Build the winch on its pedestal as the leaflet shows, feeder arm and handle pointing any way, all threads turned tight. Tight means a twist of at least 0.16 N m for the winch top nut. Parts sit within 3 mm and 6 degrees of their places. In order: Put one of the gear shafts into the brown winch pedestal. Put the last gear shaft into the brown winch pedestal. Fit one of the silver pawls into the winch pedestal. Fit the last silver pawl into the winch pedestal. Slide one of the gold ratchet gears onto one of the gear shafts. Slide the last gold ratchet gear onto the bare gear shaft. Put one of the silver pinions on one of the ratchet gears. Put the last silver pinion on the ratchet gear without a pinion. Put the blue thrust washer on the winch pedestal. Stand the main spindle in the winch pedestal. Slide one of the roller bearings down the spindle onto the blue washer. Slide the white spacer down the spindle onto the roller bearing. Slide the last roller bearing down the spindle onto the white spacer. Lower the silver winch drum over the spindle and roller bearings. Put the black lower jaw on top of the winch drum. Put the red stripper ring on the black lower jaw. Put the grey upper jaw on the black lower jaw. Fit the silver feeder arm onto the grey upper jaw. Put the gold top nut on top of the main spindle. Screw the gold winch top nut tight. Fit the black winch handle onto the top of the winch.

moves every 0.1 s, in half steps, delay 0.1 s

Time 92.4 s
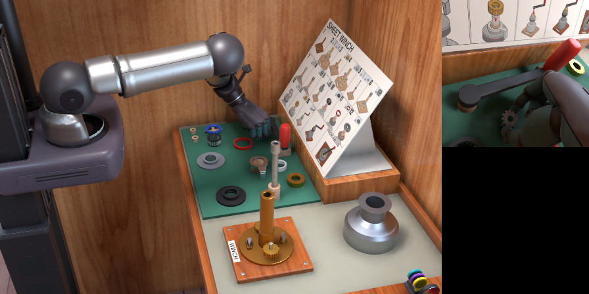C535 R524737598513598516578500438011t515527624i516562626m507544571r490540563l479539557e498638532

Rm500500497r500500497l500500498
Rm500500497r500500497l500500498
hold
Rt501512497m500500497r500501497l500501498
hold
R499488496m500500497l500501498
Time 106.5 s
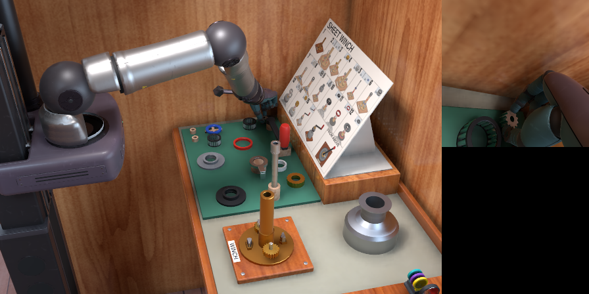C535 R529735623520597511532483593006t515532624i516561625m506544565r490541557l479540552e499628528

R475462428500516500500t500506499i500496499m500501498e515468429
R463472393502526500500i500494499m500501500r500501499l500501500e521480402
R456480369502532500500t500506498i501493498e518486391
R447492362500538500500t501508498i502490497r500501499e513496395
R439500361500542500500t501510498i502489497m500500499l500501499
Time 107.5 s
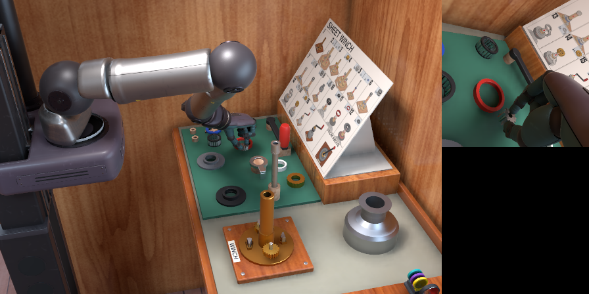C535 R509731575523597502569482570004t515534624i516562625m507545562r490543556l478542551e503626493

R445508374498510502500e481510409
R456510400498508502500
R469516429
R481516459500502500500
R490512481
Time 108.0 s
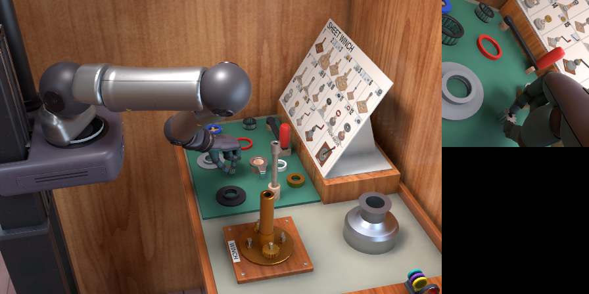C535 R500734552523597500573483566004t515534624i516562625m507545562r490543556l478542551e500629474

hold
hold
hold
hold
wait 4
R500502500t500504499i500494498
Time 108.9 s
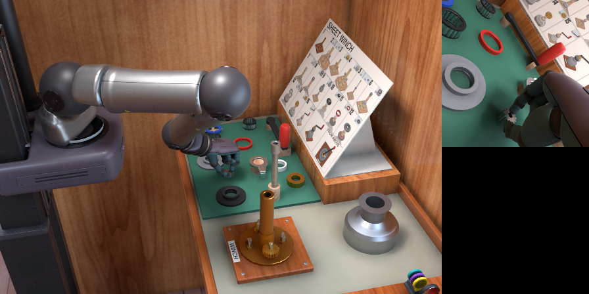C535 R499735551523597500573482566004t515534624i516562625m507545562r490543556l478542551e500629473

Rt501500500i500501500
Rt500498500i500502500
Rt500496500i500505500
Rt500489500i500511500m500500502r500499502l500499501
Rt500487500i500512500m500497504r500497503l501497503
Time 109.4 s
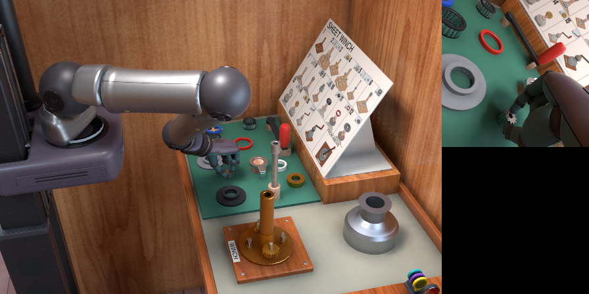C535 R499735551523597500573483566010t515530624i516565625m507545562r490543556l478542551e500630473

Rt500492500i500507500m500498508r500498506l501498506
Ri499501500m500499507r500499504l501498505
Rm500501506l500500502
R498498498m500501504r500500502l500500502
hold
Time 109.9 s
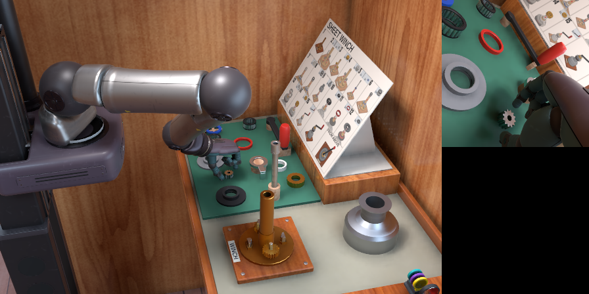C535 R499735551523597500573483566023t515520624i515573625m507543572r490540562l478539556e500630473

Rr500500502l501499502
Rr500500502l501500502
Rr500500502
Rr500500502
R500498500503500508500t501505500i501495500r500500501
R502498498506498517500t500499500i501500500
R506496497511498528500t500504500i500496500
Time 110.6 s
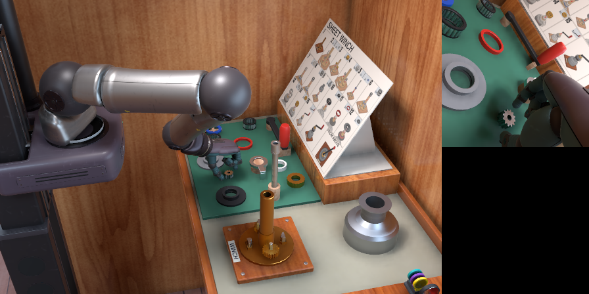C535 R499735551521598501574484566020t515522624i515571625m507544574r490540566l479539559e499628472

R507496495512496536500t500499500i500501500
R506498497513496540500
R506502499513498538500i500502500
R504508501511500528500
R500514500508500517500
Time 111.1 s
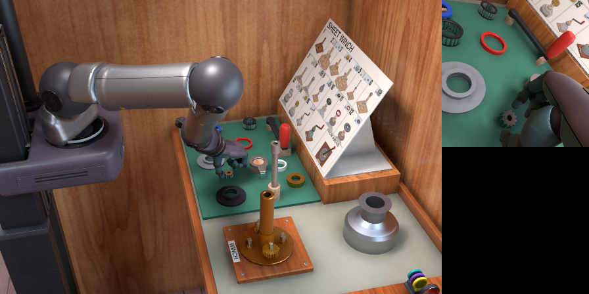C535 R500735551495599509575497566021t515522624i515572625m507544574r490540566l479539559e496621466

hold
R498506500
hold
Rt500504500i500496500
hold
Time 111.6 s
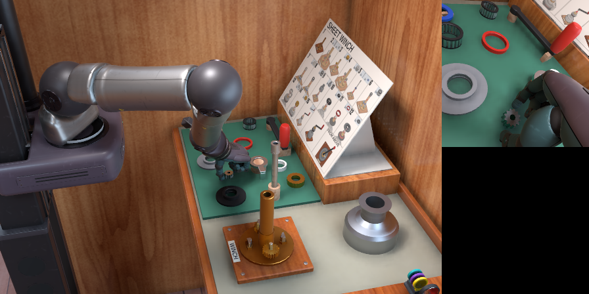C535 R500737551490599512575500566021t515522624i515572625m507544574r490540566l479539559e495622465

Rt500504500i500496500
Rt500503500i500496500
Rt500503500i500496500
Rt500503500i500496500
Rt500503500i500495500
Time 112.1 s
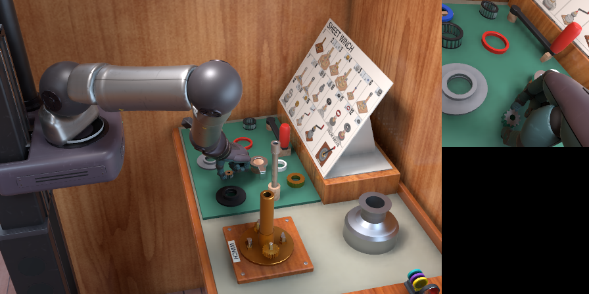C535 R500737551490599512575500566012t515527624i516566626m507544574r490540566l479539559e495622465

Rt500499500i500499500
Rt500504499i500495498
Rt500509498i501492497m500500497r500500497l500500497
Rt501512497i502490497
Ri501491498m500500497r500500497l501500497
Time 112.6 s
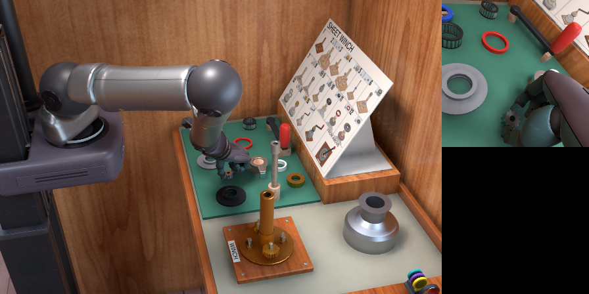C535 R500737551490599512575500566011t515528624i516564625m507544572r490540563l479539557e495622465

Rm500500497r500500497l501501498
Ri501490497m500500497l501501498
Rm500500497r500500497l500500498
Rm500500497l500500498
Rm500500497r500501497l500500498
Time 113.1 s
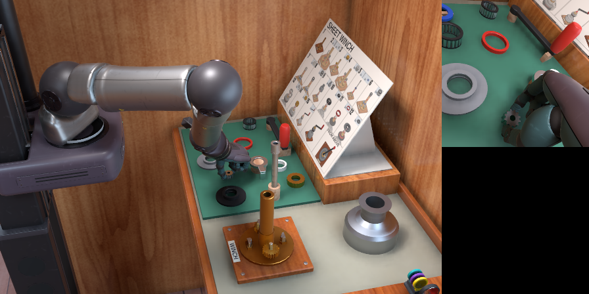C535 R500737551490599512575500566010t515529624i515564625m507544567r490540559l479540554e495622465

R497488496
R494470487m500500497l500501498e487470488
R483460462m500501498r499501498e471460460
R469466424e449466423
R456478386e423474389
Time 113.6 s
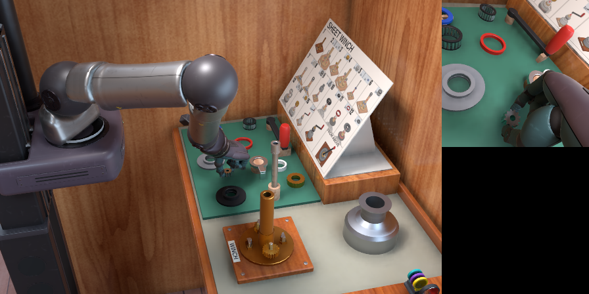C535 R498732546490599512575500566011t515529624i515564625m507545563r490542556l478541551e491617459

R449484362m500500499r500502499l500501499e398476368
R454484351e374470367
R473480347e358460379
R494476344e349454402
R512474344e351454423
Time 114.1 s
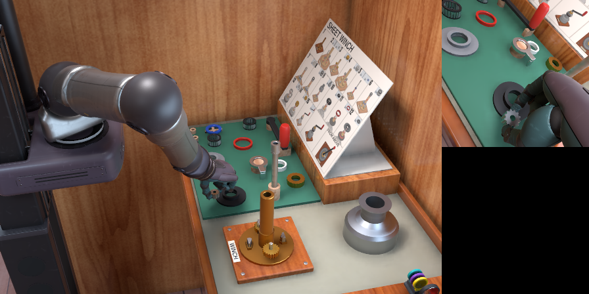C535 R491728514490599512575499566011t515529624i515564625m507545562r490543555l478542550e464610432

R524472344e358460442
R530470345e371470455
R536468347e387480468
R537468348e404490476
R557472366e449500488
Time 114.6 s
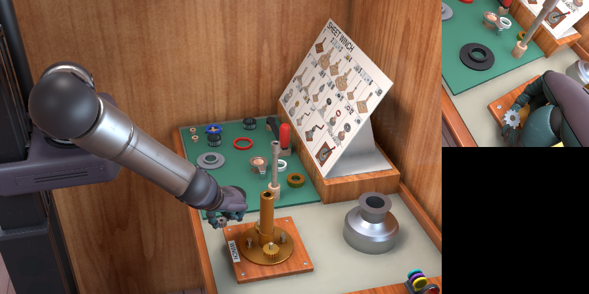C535 R497722481490599512575499566011t515529624i515564625m507545562r490543555l478542550e437604422

R591478401e508508499
R620486447e561516510
R631492484e587520517
R608502510e586522521
R565516526e564522516
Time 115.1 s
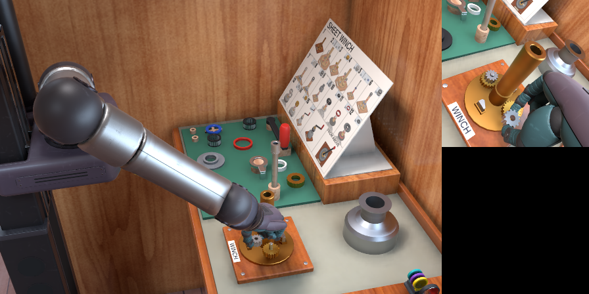C535 R520719468490599512575500566011t515529624i515564625m507545562r490543555l478542550e446607424

R527520528e537518509
Re516512502
hold
hold
R498500502
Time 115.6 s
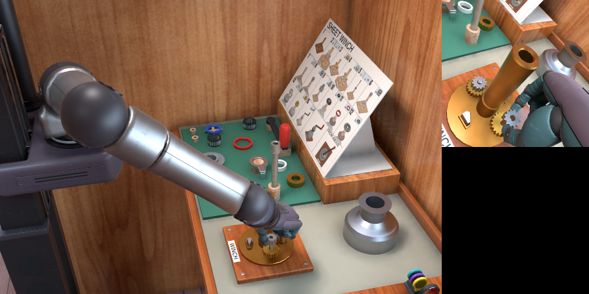C535 R524722472490599512575500566011t515529624i515564625m507545562r490543555l478542550e451610425

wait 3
R498498502
R498496504t499510497
hold
hold
R498498502
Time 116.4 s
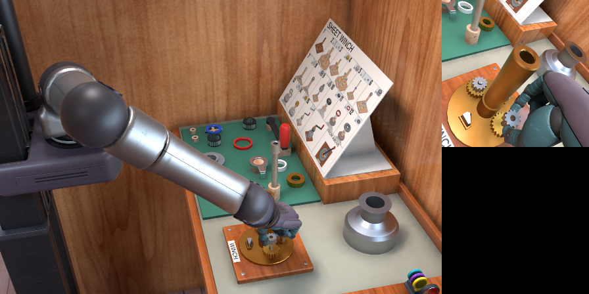C535 R524722472490599512575500566011t514529624i515564625m507545562r490543555l478542550e451610425

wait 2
R498502502
R498504504500500502500t502510498
R498508504
R498510504
R498514502
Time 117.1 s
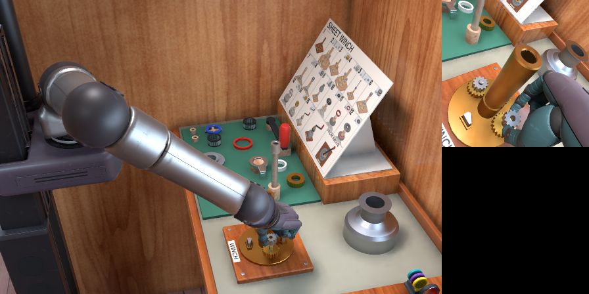C535 R524723472489599512575500566011t515529624i515564625m507545562r490543555l478542550e452610425

R498516502
R498518502
R498518502
R498516502
R498512502
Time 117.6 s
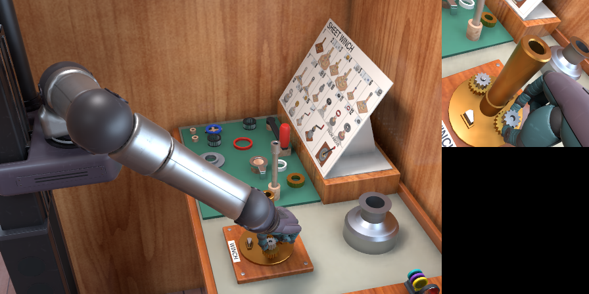C535 R524727472489599512575500566011t515529624i515564625m507545562r490543555l478542550e453613425

R498508502
hold
hold
hold
Rt500505499i501495499
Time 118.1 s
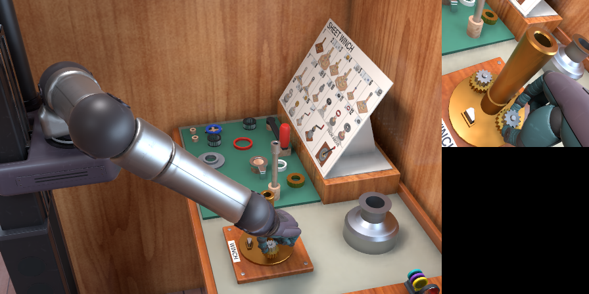C535 R524728472489599512575500566011t515529624i515564625m507545562r490543555l478542550e453614424

Rt500499500i500499500
Rt500498500i500502500
Rt500496500i500504500
Ri500504500
Rt500497500i500503500m500500501r500499501l500500501
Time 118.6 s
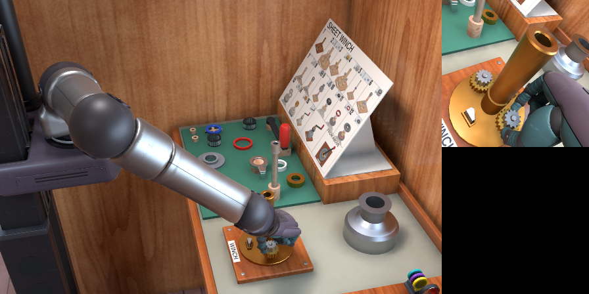C535 R524728472489599512575500566016t515525624i515567625m507545562r490543555l478542550e453614424

Ri500502500m500499506r500498504l500498504
Ri500502500m499500507l501498506
Rm499500506r500498506l500499503
Rm500500506r500500504l501498503
Rm500499504r500500502l501499503
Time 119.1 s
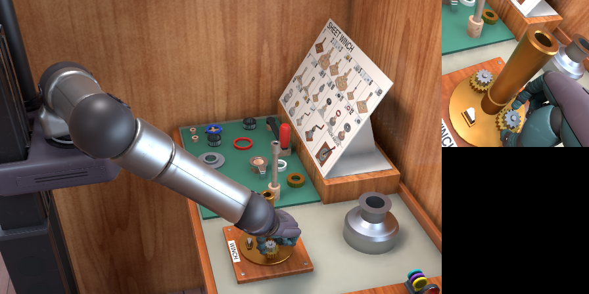C535 R524728472489599512575500566019t515523624i515571625m506544571r490541562l478540556e453614424

Rm500500503r500500502l501499503
Rr500500502
Rm500500501r500500502l500500502
R498496500t500493500i500507500r500500502
R505478495t500485500i500515500
R511456489500500498500
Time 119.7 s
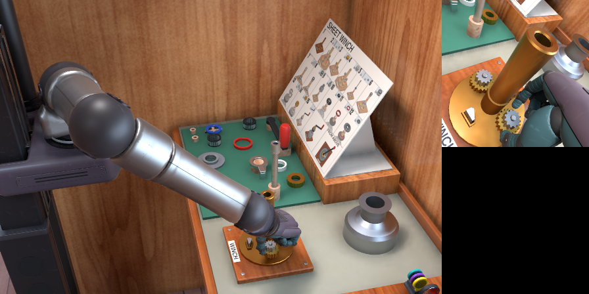C535 R524727472489599512575500566029t515516624i515578625m506543574r490541566l478539560e453614424

R515422496
R511396509
R509370523
R506360535
R496370560503500504500
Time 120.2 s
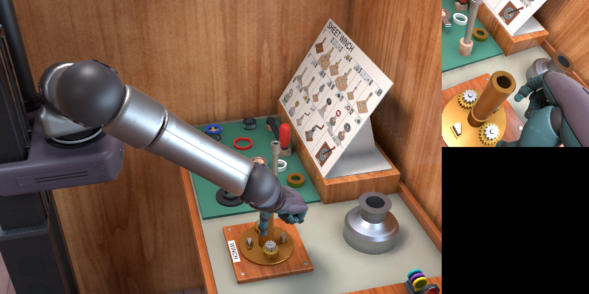C535 R527705474490599512575500566042t515508624i515585625m506543574r490541566l478539560e449597430

R485394587509500507500
R472436613515500512500
R461474632516500514500
R456498644518500516500
R453506645518500516500
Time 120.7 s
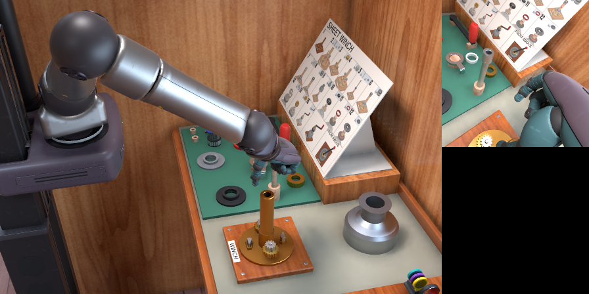C535 R521692498482596521575500566042t515508624i515585625m506543574r490541566l478539560e450587439

R451508645520500517500
R449510645520500517500
R451510645518500516500
R451510647518500516500
R451510647518500516500
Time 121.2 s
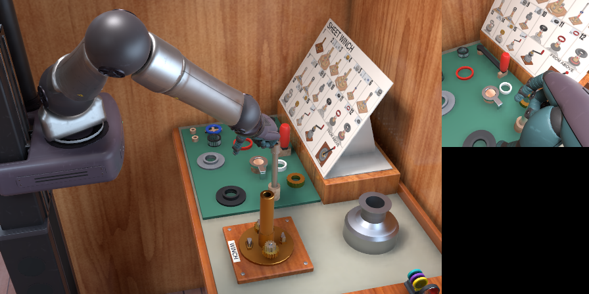C535 R511694530470589534575500566042t515508624i515585625m506543574r490541566l478539560e463590444

R451514645518500514500
R454526643515502512500
R456540642511502509500
R460558638507500505500
R463570632
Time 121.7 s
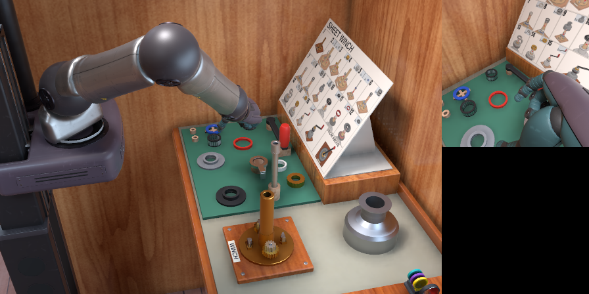C535 R501700562462582543575500566042t515508624i515585625m506543574r490541566l478539560e483602455

R466578629502500500500
R468580629
R468580629
R468578627
R469574619
